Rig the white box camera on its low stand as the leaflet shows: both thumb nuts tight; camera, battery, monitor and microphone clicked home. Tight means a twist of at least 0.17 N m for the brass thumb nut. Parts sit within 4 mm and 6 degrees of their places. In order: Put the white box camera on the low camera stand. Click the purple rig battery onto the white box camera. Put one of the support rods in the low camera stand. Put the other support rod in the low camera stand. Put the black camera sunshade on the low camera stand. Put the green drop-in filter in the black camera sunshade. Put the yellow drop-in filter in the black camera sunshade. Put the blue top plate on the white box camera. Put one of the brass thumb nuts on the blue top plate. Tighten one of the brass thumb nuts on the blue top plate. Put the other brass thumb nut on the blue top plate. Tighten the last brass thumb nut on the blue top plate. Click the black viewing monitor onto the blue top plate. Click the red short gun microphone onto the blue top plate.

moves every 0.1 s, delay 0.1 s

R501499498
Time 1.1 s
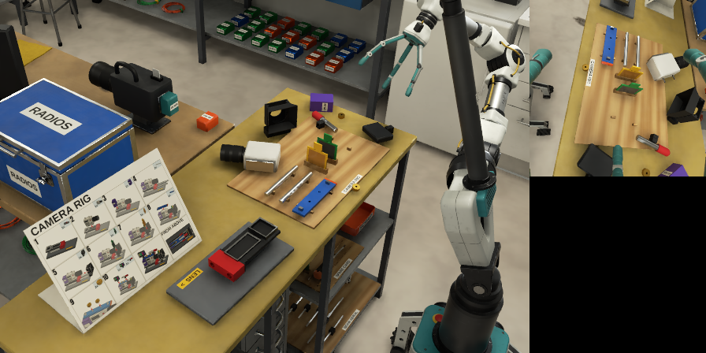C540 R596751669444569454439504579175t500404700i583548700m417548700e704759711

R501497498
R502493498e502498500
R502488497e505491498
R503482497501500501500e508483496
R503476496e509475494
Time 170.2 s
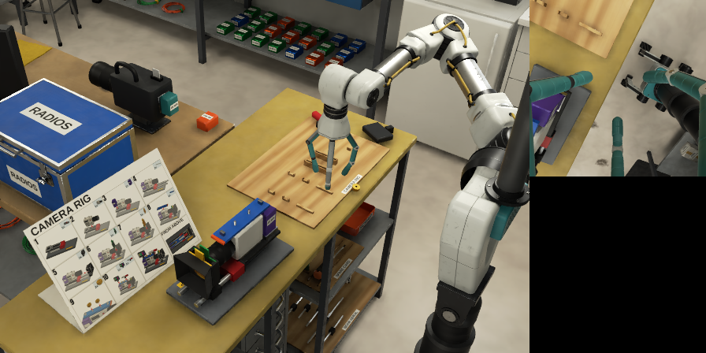C540 R550771579500600501578500437073t500457700i537521699m462521700e624693628

hold
hold
hold
hold
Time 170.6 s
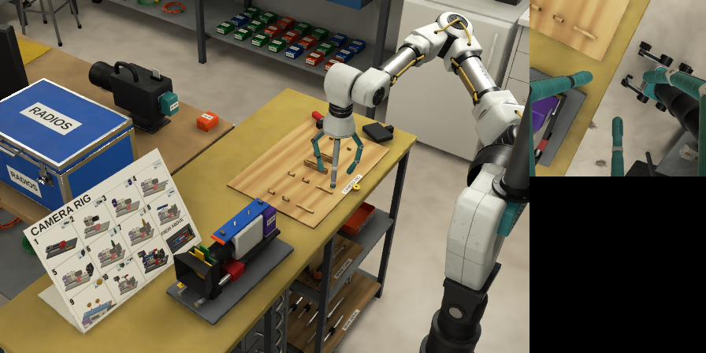C540 R550771578501600501578500437073t500457700i537521699m462521700e624693628

hold
hold
hold
hold
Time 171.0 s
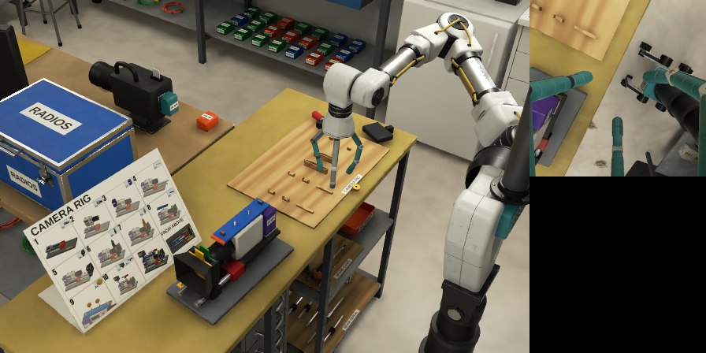C540 R551771579501600501578500437073t500457700i537521699m462521700e626694629

hold
R497501503501500503500t500501500i499500500m501500500
R494504510503500506500t500503500i498499500m503499500
R488509523506499512500t500504500i496497500m505498500
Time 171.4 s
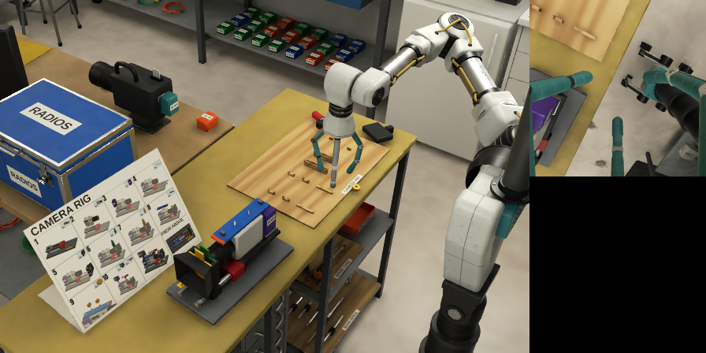C540 R551771579499600501578501437072t500458700i537521699m463521700e627694629

R483513534510499518500t500507499i491495499m509495499
R480518544512499522500t500502500i498499500m502498500
R481522549514499524500t500505499i496497499m505497499
R488527550513499521500t500501500i500500501m500500501e543532512
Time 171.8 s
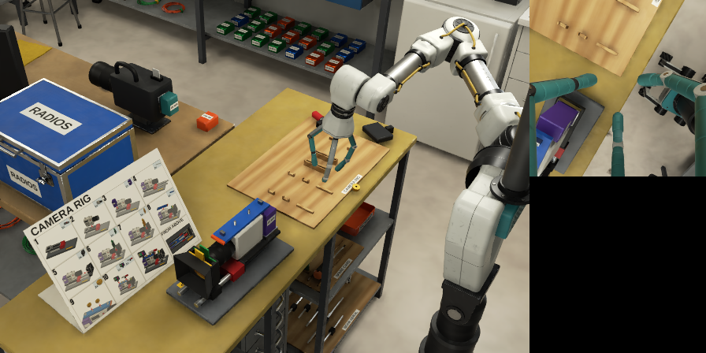C540 R544775591481598511576521439059t500463699i531518699m469518699e636701633

R498531549512499516500t500503500i496497500m505498500e544532510
R510535546510499509500t500501501i499500501m501499501
R519538544508500504500t500502500i497499499m503498499
R524540543507500501500t500507499i491495498m508495498
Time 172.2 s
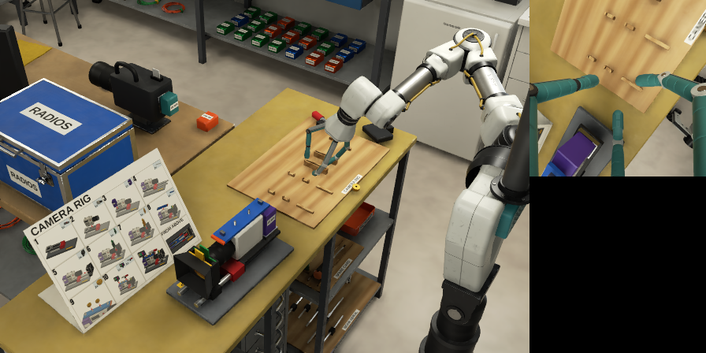C540 R542785608466591522572540443053t500467699i528516699m472516700e648711636

R527540542506500499500t500504500i496498500m504498500
R531538537504500497500t500503501i498499501
R535536531501500495500t500501500i499499500m502499500
R543531520497500492500t500507498i492495498m509495498
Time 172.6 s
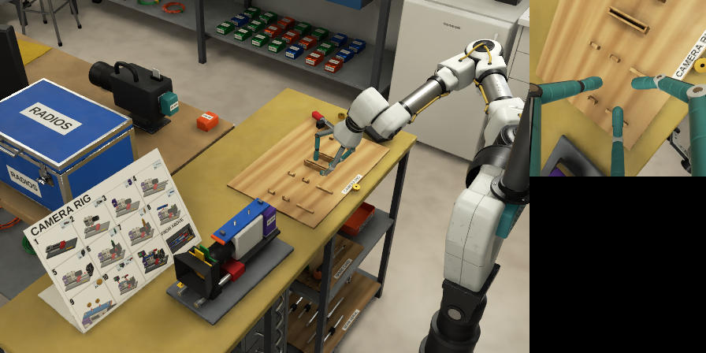C540 R551798621467591527572542445042t500472700i523514699m477513699e659718636

R549528510493500490500t500504500i498499500m502499500
R553522500491499489500t500503500i498499500m502499500
R552519494490499490500t500499501i503501501m497502501
R543514493491499492500i502501501
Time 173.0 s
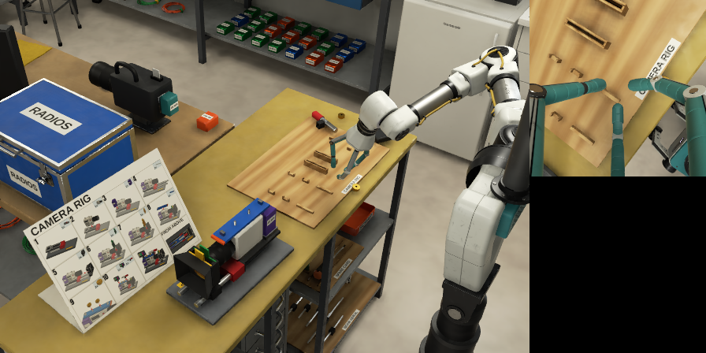C540 R566807625476595520576531443032t500477699i519511698m482511699e671721634

R532510494493500494500m498501501
R518505495496500496500
R509502496
hold
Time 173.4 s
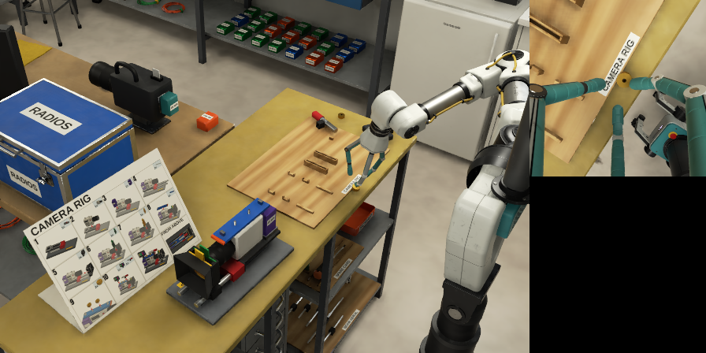C540 R577811623482597513578522442035t500476699i521512699m479512700e677722633

hold
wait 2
R500502501
R499506503
R499513505500500499500e498500501
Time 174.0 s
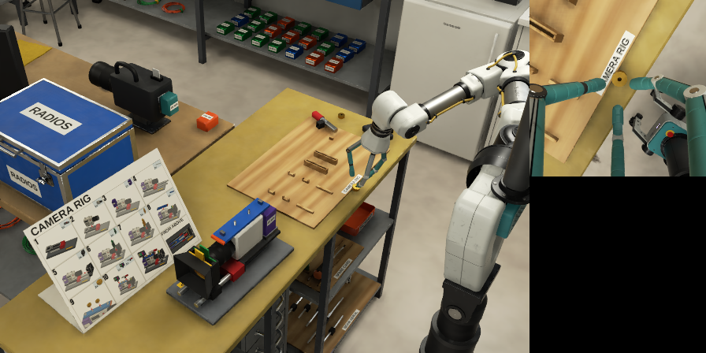C540 R577811623483598513578522442035t500476699i521512699m479512700e677722633

R498518506
R498520506
R498521504
R499517501
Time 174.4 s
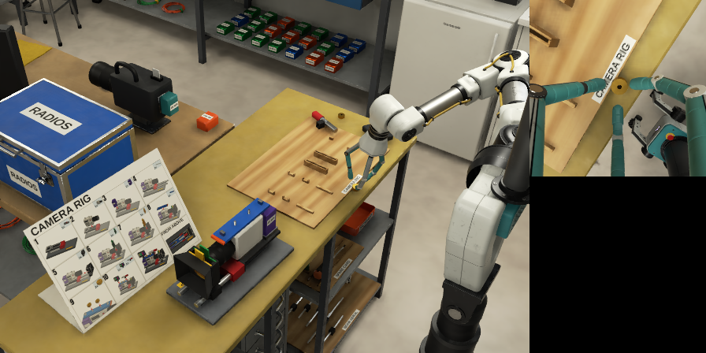C540 R577817625484598513579521442035t500476699i521512699m479512700e675722633

R499512500
R500507499
R500503499
hold
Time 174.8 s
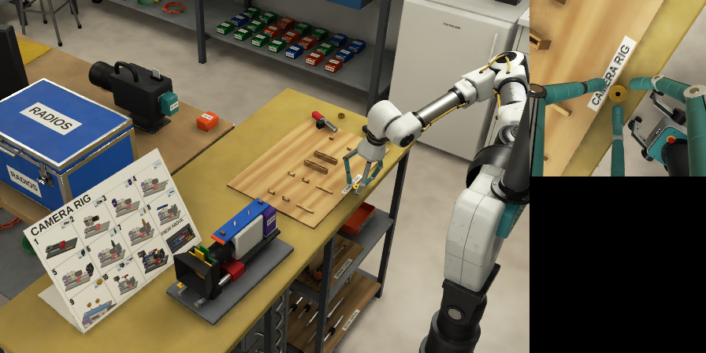C540 R576821625484598513578521442035t500476699i521512699m479512700e674723633

Rt500502500i498499500m503498500
Rt500508500i496498500m504497500
Rt500504500i496498500m504497500
Rt500504500i496498500m505498500
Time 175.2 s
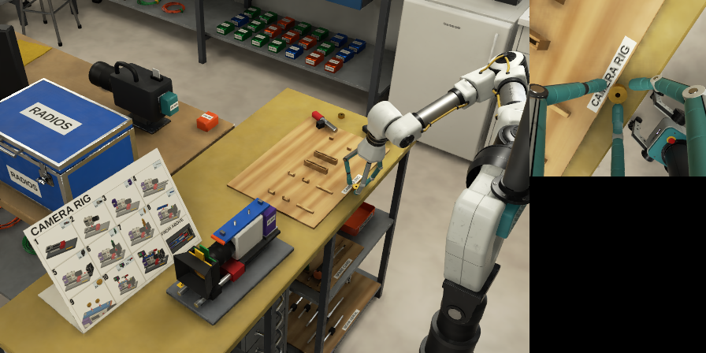C540 R576821625484598513578521442027t500481699i518510699m483510700e674723633

Rt500504500i496498500m504498500
Rt500499500i500500501m501500500
Rt500503499i495497498m506496498
Rt500505498i493496497m508495497
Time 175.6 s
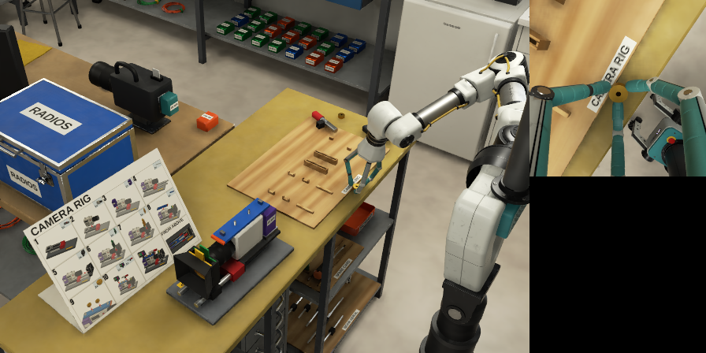C540 R576821625484598513578521442023t500482699i516509700m485509700e674723633

Rt500506498i493496497
R500497499
R500495498
R500490498t500504499
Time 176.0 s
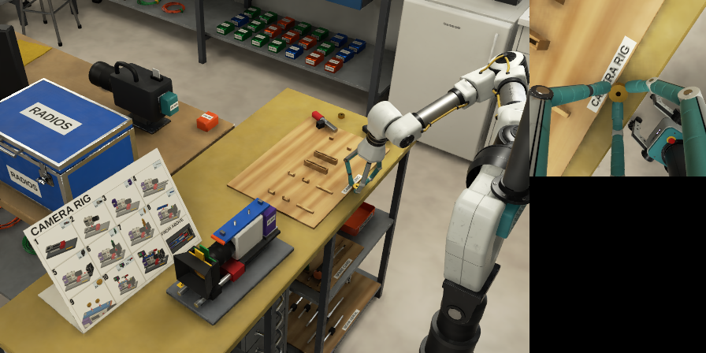C540 R576821626484598513578521442020t500484699i515509699m486508699e674723633

R500486498
R500482499
R500479498
R500480498
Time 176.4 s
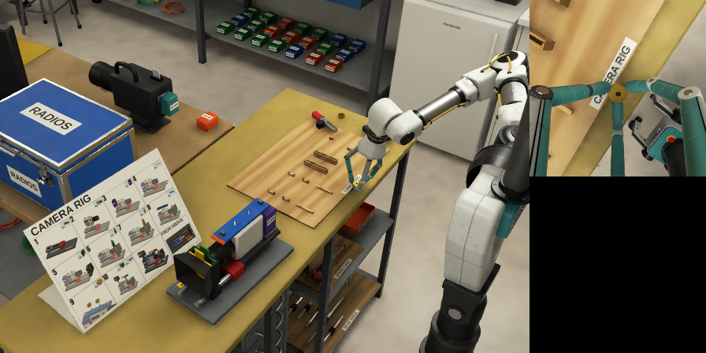C540 R576817626483598513578521442020t500484699i515509699m486508699e675722633

R500483498
hold
R500494499
Ri494496498m508497497
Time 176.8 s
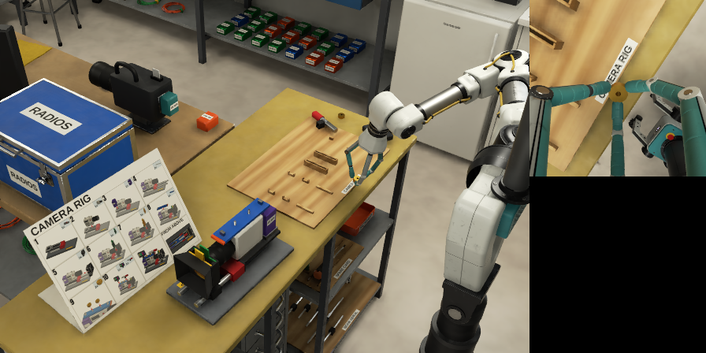C540 R576813625483598513578521442020t500484699i515509699m486508699e676721633

hold
hold
R494497498501499501500
R486495496502498502500
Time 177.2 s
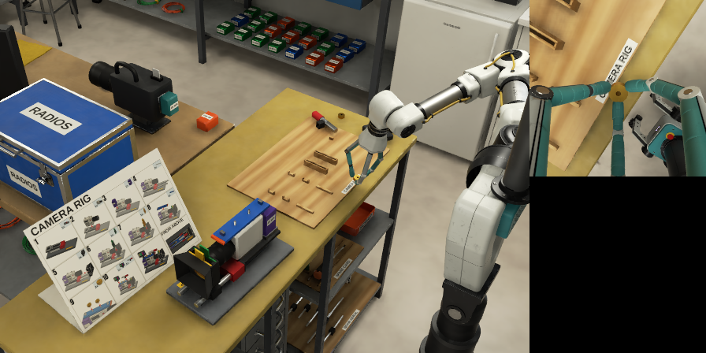C540 R576812625484598513578521442020t500484699i515508699m487508699e675721633

R471492494505497504500
R457489492508496506500e468496507
R445487491510495509500i492497498m506497498e459495508
R437485489511494512500
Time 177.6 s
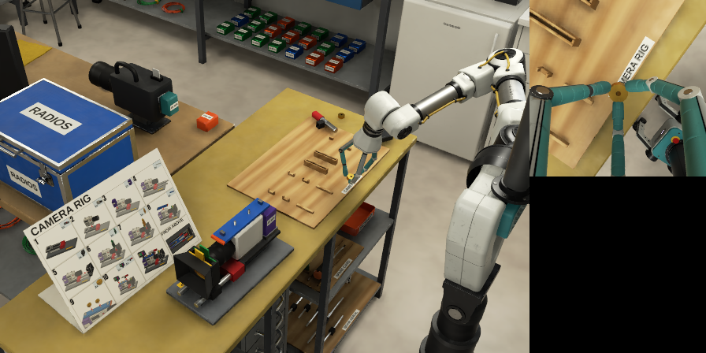C540 R567810625479596518579527445020t500484699i515508699m487508699e666720635

R435483487512494514500
R435482484511493515500
R439479478509493514500
R442477472507493513500
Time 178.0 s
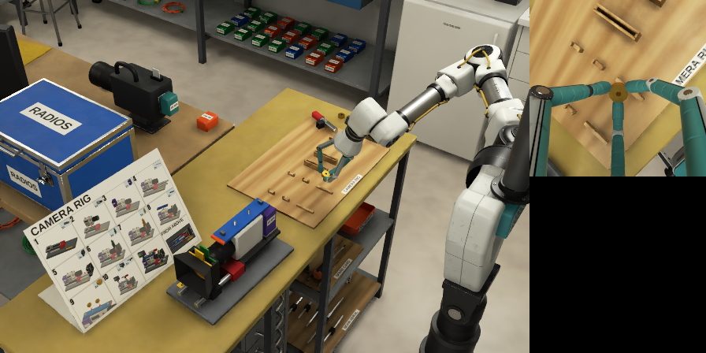C540 R546805622465590527578544455020t500484699i515509699m487508699e652720636

R447474464504492511500e460494499
R450471460502492508500e459491497
R452469457500492506500e458487496
R453469456499492505500
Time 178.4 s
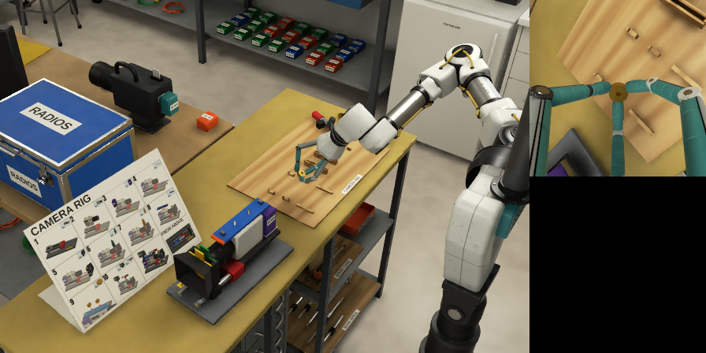C540 R528797611453584527576554464020t500484699i515509699m487508699e637718636

R454469455498492504500
R453469455498492504500
R454469455498492503500
R453469455499492503500
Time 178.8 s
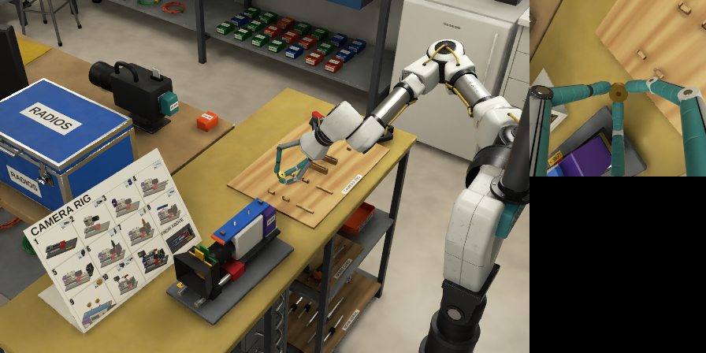C540 R513788597447582522576557469020t500484699i515509699m487508699e623714632

R453468456499492502500
R453468456498492501500e455479478
R453468455498492496500e452473473
R453469454497492491500e447470466
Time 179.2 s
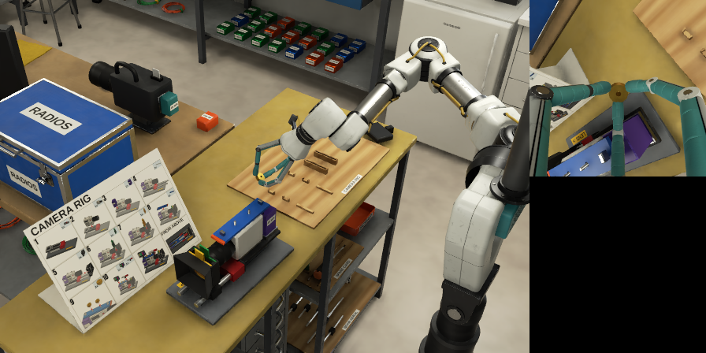C540 R498778584445582516578557475020t500484699i515509699m487508699e608707626

R458472450496493484500e441470457
R465477445495493479500
R475484438495494474500
R484489433495494471500
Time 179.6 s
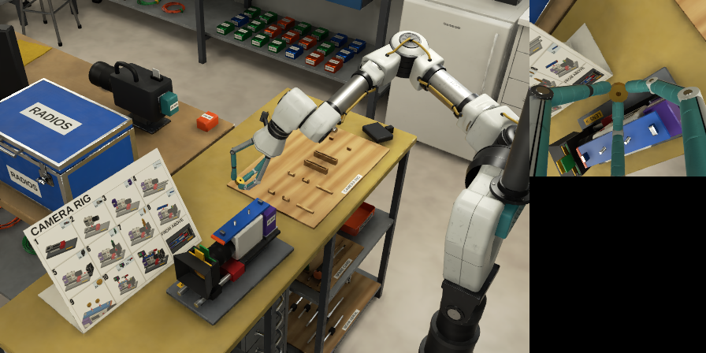C540 R485771568458591508588542479020t500484699i515509699m487508699e589698611

R490495432496494470500
R494500435496495471500
R497506447497496477500
R499510461498497483500
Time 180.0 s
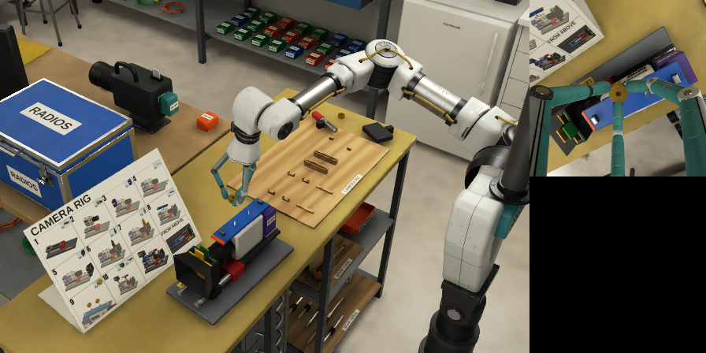C540 R484771548489599503598512483020t500484699i515509699m487508699e571698589

R501512477e482508473
R501510489
hold
hold
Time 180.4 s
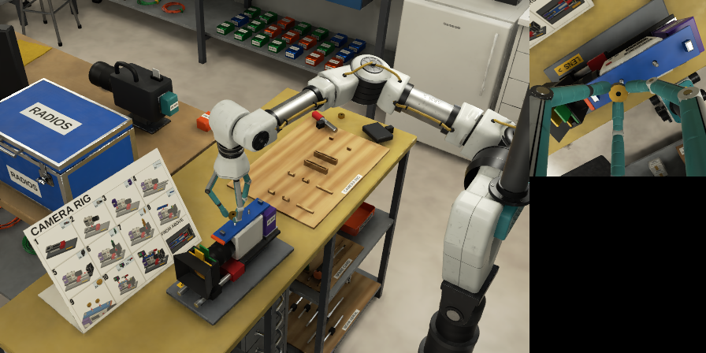C540 R484774541500600501599500485020t500484699i515509699m487508699e566700582

hold
R501500499
hold
hold
hold
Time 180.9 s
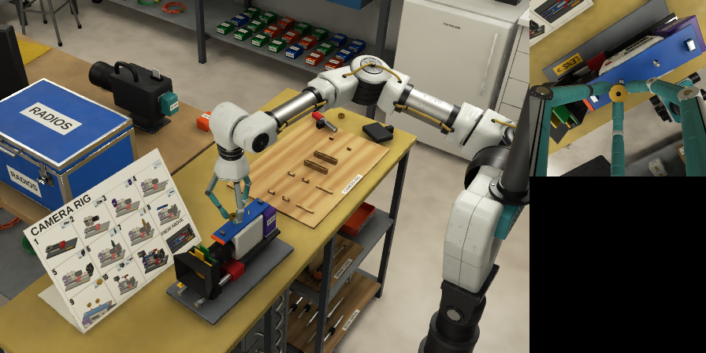C540 R484775541500600501599500485020t500484699i515509699m487508699e566700583

hold
R501499499
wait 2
R501499500
R502500501501500500500
R503502502
R503504502502499501500
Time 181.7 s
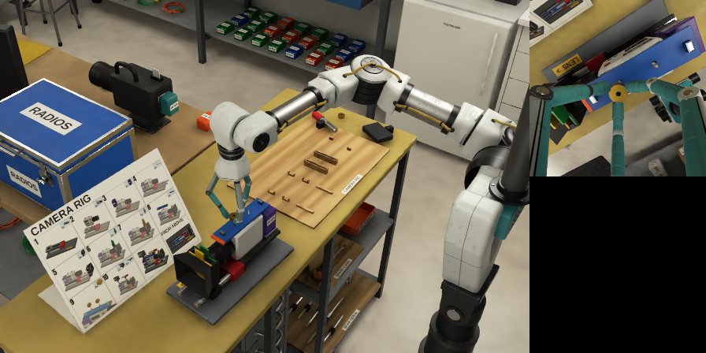C540 R485775541500600502599501485020t500484699i515509699m487508699e567700583

R502505501
R502506500
R501506499
R501505499
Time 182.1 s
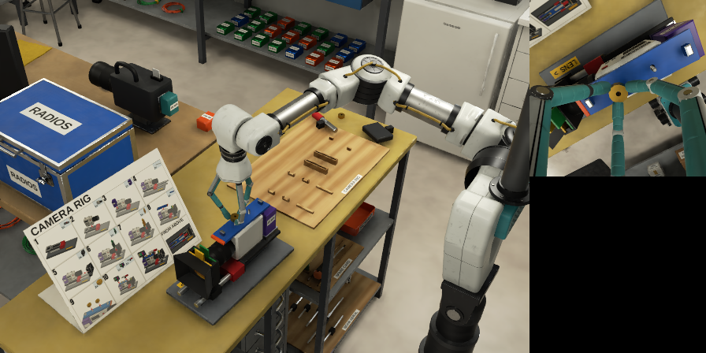C540 R485777542499600503599502486020t500484699i515509699m487508699e567701584

hold
hold
hold
Rt500505499i492496497m508498498
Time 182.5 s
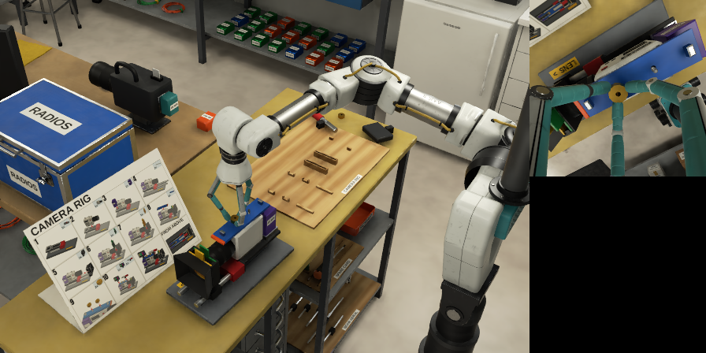C540 R485778542499600503599502486020t500484699i514509699m486508699e567701584

hold
Rm509497498
hold
R500501499
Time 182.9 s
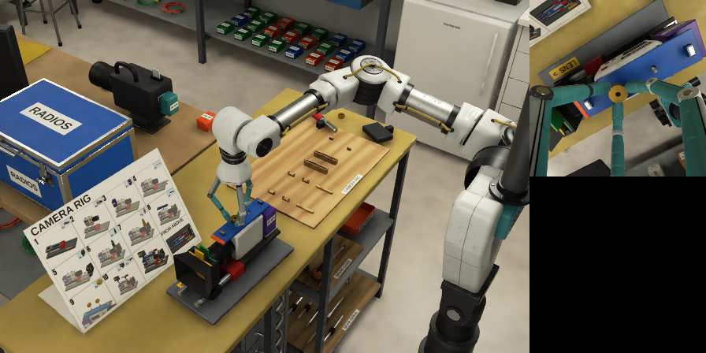C540 R485778542499600503599502486020t500484699i514509699m486508699e567701585

R500503499
R500504499
R500504498500504500500
R501502499500522501500e499498498
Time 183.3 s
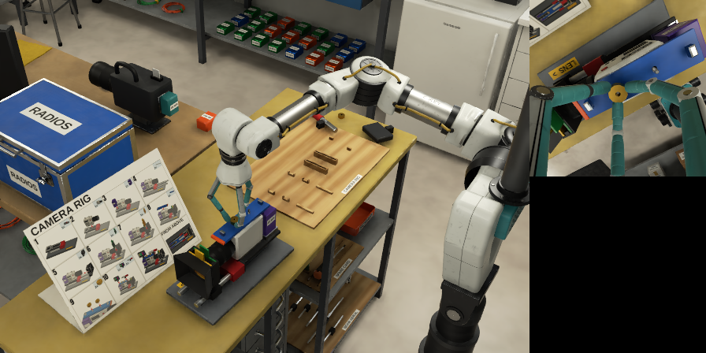C540 R485779542499600503599502485020t500484699i514509699m486508700e567702584

R501501499500543501500t500506498i491495497m511496496
R501501499500560502500t500507498i490495497m511496496e500492496
R501501499499569502500
R501501499499572502500m510496497e500490495
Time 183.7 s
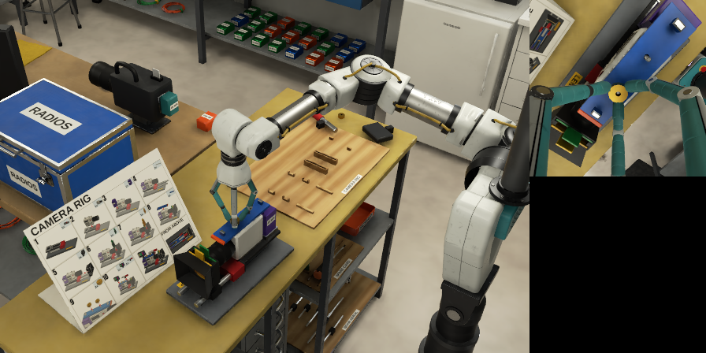C540 R485779542499600503578503438019t500484699i515508699m487508699e567700584

R501500499499573502500i489496497
R501500499499573502500e500487493
R501500499499573502500
R501500499499573502500e501487493
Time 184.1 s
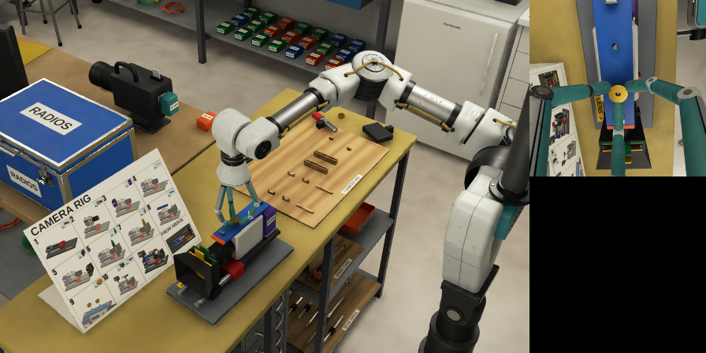C540 R485779542499600503511503401019t500484699i515508699m487509699e567696582

R501501498499573502500
R501501498499573502500e500487491
R501500498499573502500
R501500498499573502500i490496497m510494497e500486489
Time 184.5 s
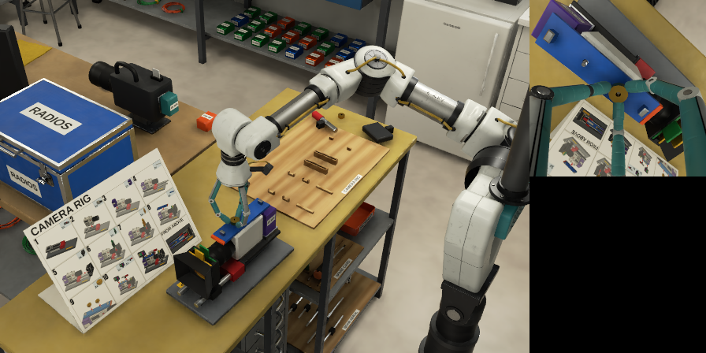C540 R485779542499600503437501422019t500484699i515508699m487509699e568691580

R501500498499573502500
R501500497499573502500e500485487
R500500497499573502500
R500500497499573502500e500484484
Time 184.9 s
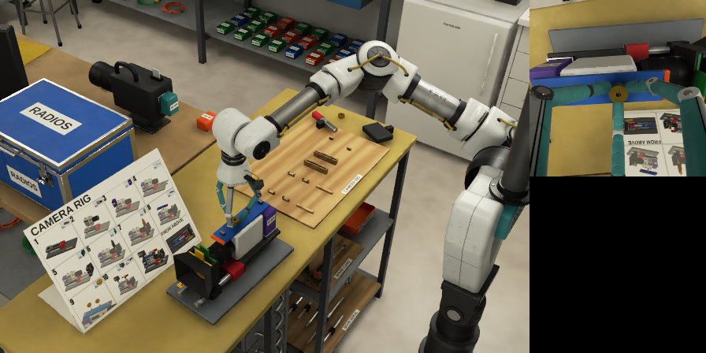C540 R485779542499600503401499489019t500484699i514509699m487508699e568686577

R500500498500573502500
R500500498500573502500e501484482
R500500498500573502500
R500500498499573503500e500491490
